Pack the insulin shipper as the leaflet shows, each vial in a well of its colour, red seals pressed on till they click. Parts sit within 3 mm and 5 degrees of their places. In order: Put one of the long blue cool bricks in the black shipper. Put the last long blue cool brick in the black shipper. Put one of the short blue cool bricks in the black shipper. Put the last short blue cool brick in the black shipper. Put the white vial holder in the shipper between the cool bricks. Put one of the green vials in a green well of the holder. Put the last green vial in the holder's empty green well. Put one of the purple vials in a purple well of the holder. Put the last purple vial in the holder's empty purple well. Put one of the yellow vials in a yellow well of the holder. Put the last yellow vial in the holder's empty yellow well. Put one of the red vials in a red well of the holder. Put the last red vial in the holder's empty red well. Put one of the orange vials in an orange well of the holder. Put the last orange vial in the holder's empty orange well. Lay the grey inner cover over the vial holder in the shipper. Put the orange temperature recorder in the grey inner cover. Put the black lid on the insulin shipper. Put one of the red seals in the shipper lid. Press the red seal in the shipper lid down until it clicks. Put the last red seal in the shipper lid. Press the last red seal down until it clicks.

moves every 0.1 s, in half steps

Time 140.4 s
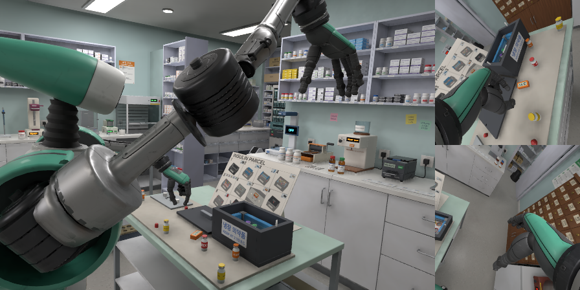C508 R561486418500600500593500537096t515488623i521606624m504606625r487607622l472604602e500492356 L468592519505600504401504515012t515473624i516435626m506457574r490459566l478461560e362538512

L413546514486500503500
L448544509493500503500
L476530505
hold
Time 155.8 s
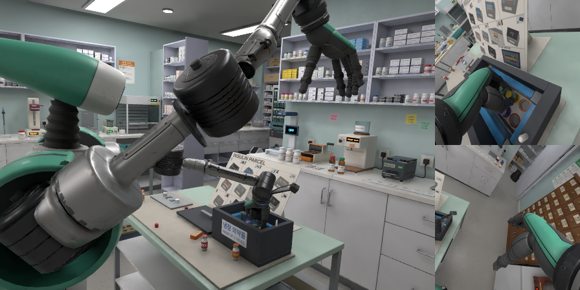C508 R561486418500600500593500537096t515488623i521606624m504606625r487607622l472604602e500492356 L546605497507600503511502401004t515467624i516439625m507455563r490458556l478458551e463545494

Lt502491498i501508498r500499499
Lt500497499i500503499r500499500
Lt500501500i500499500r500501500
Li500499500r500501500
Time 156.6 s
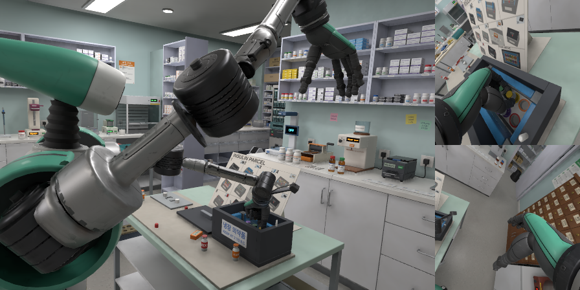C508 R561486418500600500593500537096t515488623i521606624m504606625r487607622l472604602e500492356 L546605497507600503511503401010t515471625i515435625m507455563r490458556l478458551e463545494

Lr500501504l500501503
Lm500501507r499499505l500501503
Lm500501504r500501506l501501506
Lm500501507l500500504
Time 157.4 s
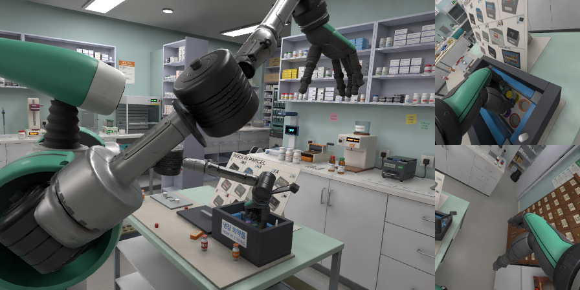C508 R561486418500600500593500537096t515488623i521606624m504606625r487607622l472604602e500492356 L546605497507600503511503401011t515472624i515435625m507457574r490460565l478460558e463545494

L500478500
L496454500500502500500l501500501
L478428498500516500500
L456412496499532498500l500501501e444454566
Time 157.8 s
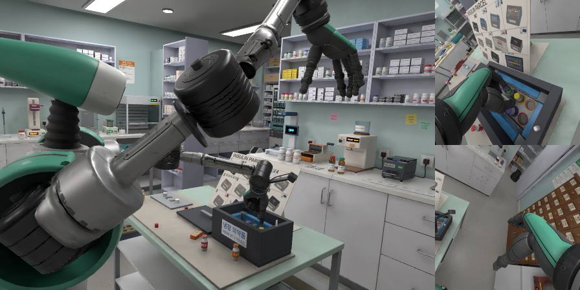C508 R561486418500600500593500537096t515488623i521606624m504606625r487607622l472604602e500492356 L543593497508600503503503400011t515472625i515435625m507457574r490460566l479460559e461541498

L433426493501548497500e418458583
L419454490500558496500e398474586
L415476490499562496500e390486576
L414484488499564496500l501500500
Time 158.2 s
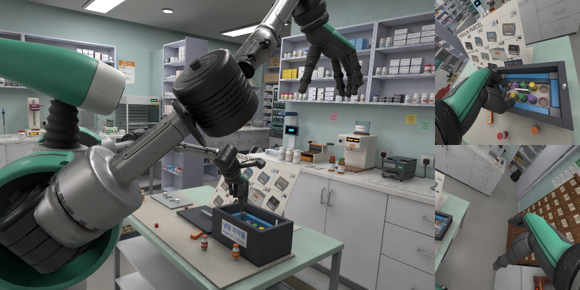C508 R561486418500600500593500537096t515488623i521606624m504606625r487607622l472604602e500492356 L526584495512599499461503408011t515472625i515435625m507457574r490460566l478461560e440534515

L416490487497564497500
L416496487497562499500
L417502489497562497500
L417512489497562497500
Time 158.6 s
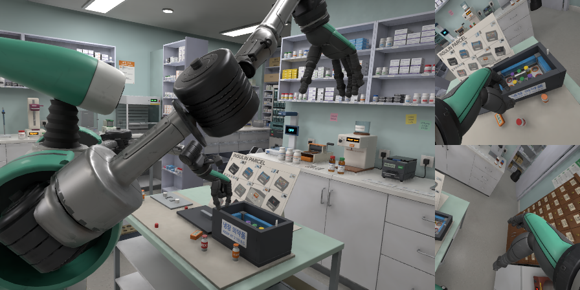C508 R561486418500600500593500537096t515488623i521606624m504606625r487607622l472604602e500492356 L508583491512599491424503435011t515472625i515435625m507457574r490460566l479461560e413536524

L421540489495560498500
L431566492495552498500
L456572496497534499500
L482564498498516501500
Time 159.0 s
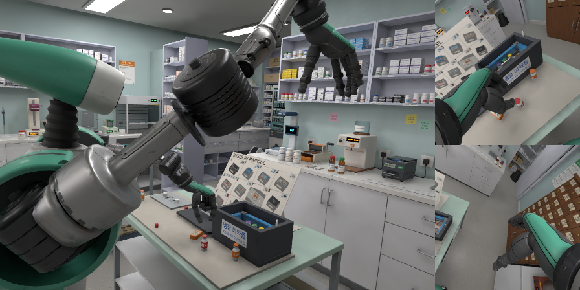C508 R560486418500600500593500537096t515488623i521606624m504606625r487607622l472604602e500492356 L495596490510598486407504463011t515472625i515435625m507457574r490460566l479461560e391540524

L496540500
hold
hold
hold
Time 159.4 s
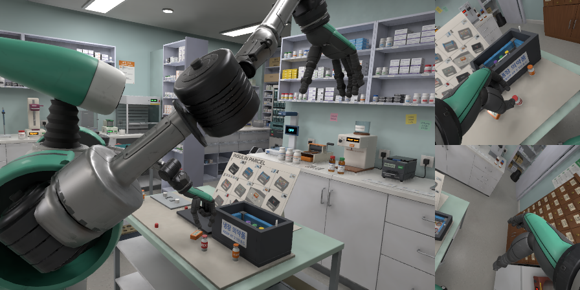C508 R561486418500600500593500537096t515488623i521606624m504606625r487607622l472604602e500492356 L495599490509598485407503463011t515472625i515435625m507457574r490460566l479461560e390541523

L500526500t500503500i500497500
L502552499
L501552497
L500534500
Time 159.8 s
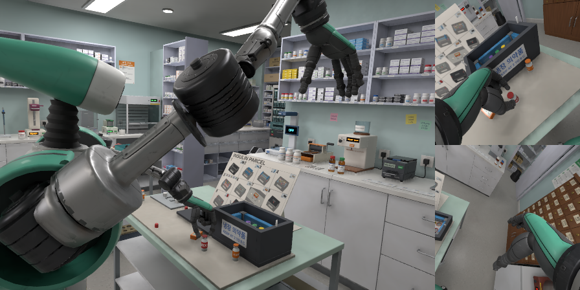C508 R561486418500600500593500537096t515488623i521606624m504606625r487607622l472604602e500492356 L495608489509598485407503463015t515475625i516432625m507457574r490460566l479461560e392542524

L498516501
hold
hold
hold
Lt500496500i499503500
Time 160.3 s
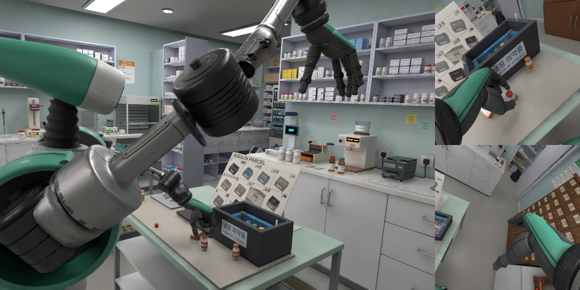C508 R561486418500600500593500537096t515488623i521606624m504606625r487607622l472604602e500492356 L495610489509598485407503463015t515475625i516432625m507457574r490460566l479461560e392543524

L500498500t500494500i500505500
L500496500t500494500i500505500
Lt500495500i500506500
L500496500t500495500i500506500
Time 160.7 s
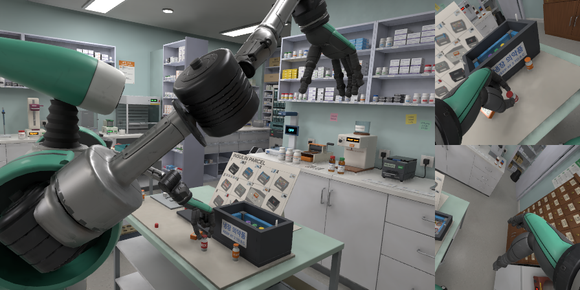C508 R561486418500600500593500537096t515488623i521606624m504606625r487607622l472604602e500492356 L495609489509598485407503463007t515469625i515437626m507457574r490460566l479461560e392543524

Lt500499500i500502500
L500496500t501495498i501505498l500500499
L500494500t501491497i502509497m500500497r500500497l500500498
L500486500t501488496i502511496l501500497
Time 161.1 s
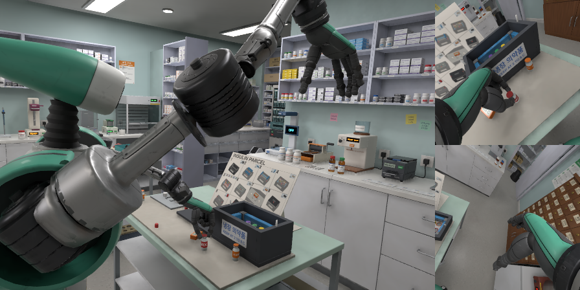C508 R561486418500600500593500537096t515488623i521606624m504606625r487607622l472604602e500492356 L495608489509598485407503463005t515468624i516439625m507457574r490460565l479461559e392542524

L499472498m500500497r500500497
L499440498t500488497i501511497m500500497r500500497l501500497
L500408500m500500497
L506388500500504500500t501489497m500500497r500500497l500500498
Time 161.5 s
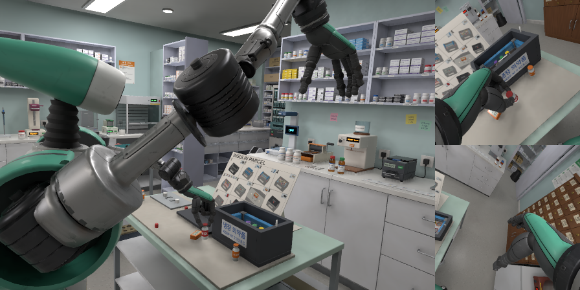C508 R561486418500600500593500537096t515488623i521606624m504606625r487607622l472604602e500492356 L495596489509598485407503463004t515467624i515439626m507456569r491460561l480461555e390540523

L519386499497508499500m500500497r500500497l500500498
L550400496495520498500e541478508
L581420493493532498500i502511496m500500497r499499498l500499498e574476508
L604448492490542497500e598480504
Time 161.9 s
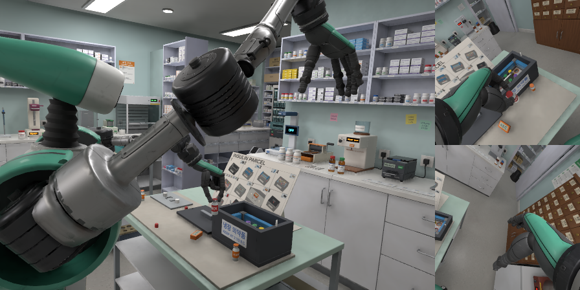C508 R560486418500600500593500537096t515488623i521606624m504606625r487607622l472604602e500492356 L506574489508598481403503477004t515467624i515439626m507456566r491460558l479461553e399536525

L617476492489546498500m500500497r499499498e606488496
L621496492488548496500m500499498r500499499l500499499
L616516490488546496500
L599552490490540497500
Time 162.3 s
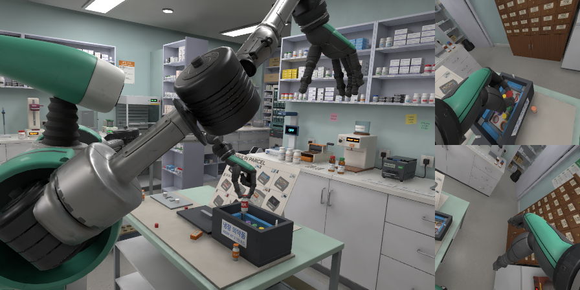C508 R561486418500600500593500537096t515488623i521606624m504606625r487607622l472604602e500491355 L531572487500596470401504512005t515467624i516439625m507455563r490459557l478459552e424535522

L577576494493530498500r500499499l500499499
L544578498496516500500
L515564501
L501536502
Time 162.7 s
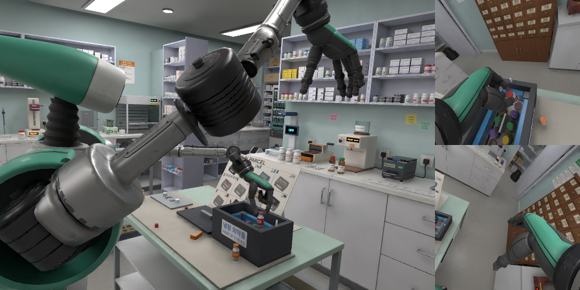C508 R561486418500600500593500537096t515488623i521606624m504606625r487607622l472604602e500492355 L542587485496594467404505526005t515467624i516439625m507455563r490458556l478458551e437543516

L498512501502500499500
hold
hold
hold
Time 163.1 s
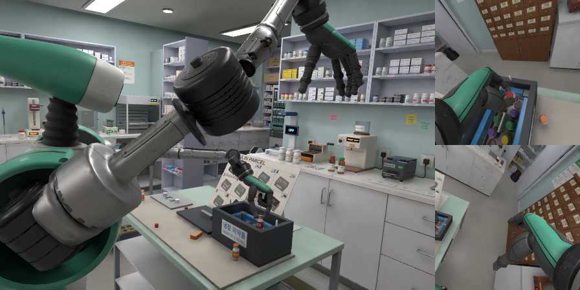C508 R561486418500600500593500537096t515488623i521606624m504606625r487607622l472604602e500491355 L542588485496595468404505527005t515467624i516439625m507455563r490458556l478458551e437544516

hold
L499514503496500501500
L500530504494500502500e504510499
L501538504493502503500e507512497
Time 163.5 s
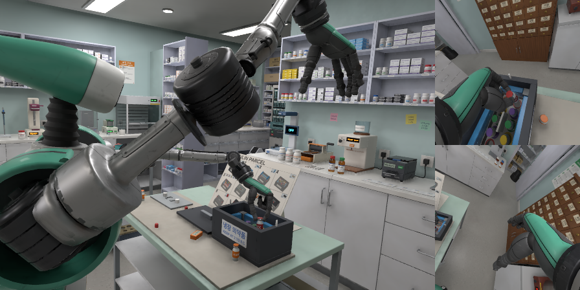C508 R561486418500600500593500537096t515488623i521606624m504606625r487607622l472604602e500492355 L542592486495594466404505527005t515467624i516439625m507455563r490458556l478458551e438545516

L501538504493502505500
L501538504495502504500
L500534504494500502500
L500522504496500501500
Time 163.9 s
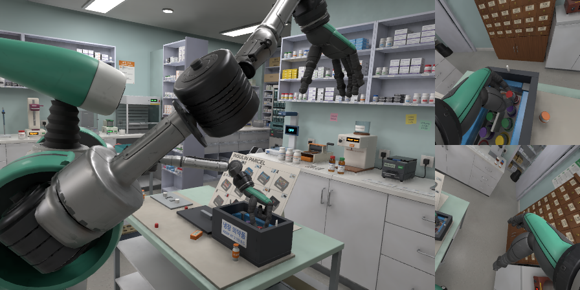C508 R561486418500600500593500537096t515488623i521606624m504606625r487607622l472604602e500492356 L542600487492592461404503527005t515467624i516439625m507455563r490458556l478458551e439549515

L500510504
L500504506
L500504504502500499500
L499502496510500498500
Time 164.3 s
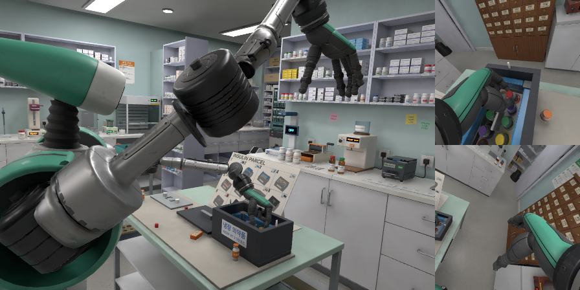C508 R561486418500600500593500537096t515488623i521606624m504606625r487607622l472604602e500492356 L542602488492592461404503528005t515467624i516439625m507455563r490458556l478458551e440550515

L498504488518500497500
L497506482528500496500
L496508478533500496500
L499504485522500496500
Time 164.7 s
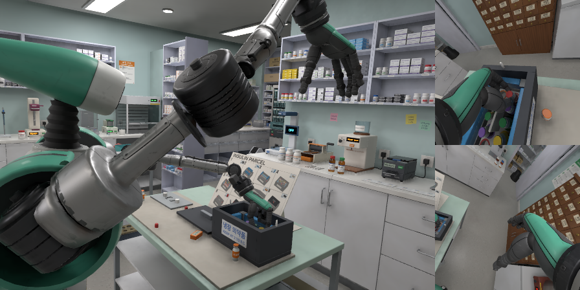C508 R561486418500600500593500537096t515488623i521606624m504606625r487607622l472604602e500492356 L542603485494598479404500528005t515467624i516439625m507455563r490458556l478458551e439546516

hold
L500500500
hold
Lt502491498i501508498r500499500
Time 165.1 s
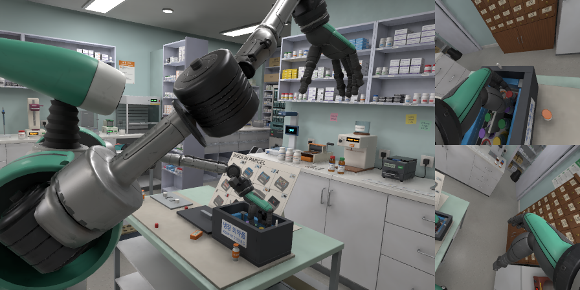C508 R561486418500600500593500537096t515488623i521606624m504606625r487607622l472604602e500492356 L542604485495598482404500528005t515467624i516439625m507455563r490458556l478458551e439545516

Lt500497499i500503499
Lt500501500i500499500r500501500
Li500499500r500501500
Lt500502500i500498500
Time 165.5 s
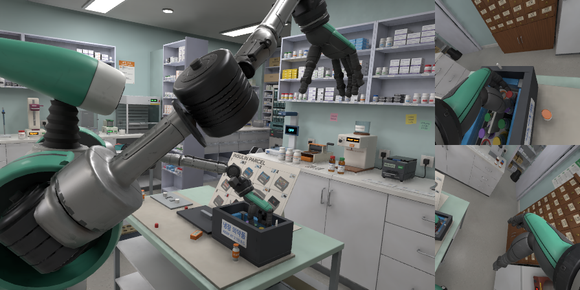C508 R561486418500600500593500537096t515488623i521606624m504606625r487607622l472604602e500492356 L542604485495598482404500528007t515469625i515437625m507455563r490458556l478458551e439545516

Lt500502500i500498500
Lt500503500i500498500
Lm500500502r500500501l500501501
Lm500501505r500502503
